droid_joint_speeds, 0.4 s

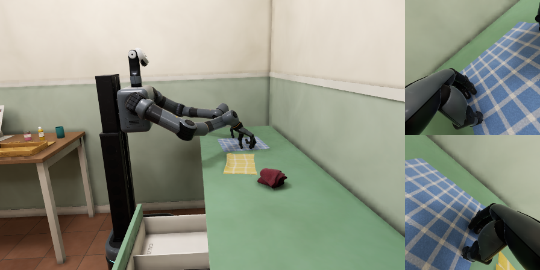R joints 56 27 -59 78 31 -68 60, 697 -34 819, -2 1 -100, 100 2 -2, 39, tips 17 19 124, 26 75 125, 6 75 125, -13 40 67. L joints 41 45 -46 91 34 -66 49, 682 206 820, -2 0 -100, -100 -3 2, 39, tips 17 -19 124, 26 -74 124, 6 -75 125, -13 -40 67. Torso joints 590. Base. Camera 366 -1622 1338, 4 96 -26, 100 -5 -4

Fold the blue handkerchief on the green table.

[-0.01, -0.01, -0.01, -0.03, -0.01, 0.02, 0.00, 0.59, 0.000, 0.000, 0.000, 0.000, 0.000, 0.000, 0.000, 0.000, 0.000, 0.000, 0.000, 0.000, -0.01, -0.01, -0.01, -0.02, -0.01, 0.02, 0.00, 0.60, 0.000, 0.000, 0.000, 0.000, 0.000, 0.000, 0.000, 0.000, 0.000, 0.000, 0.000, 0.000, 0.000, 0.000, 0.000, 0.000]
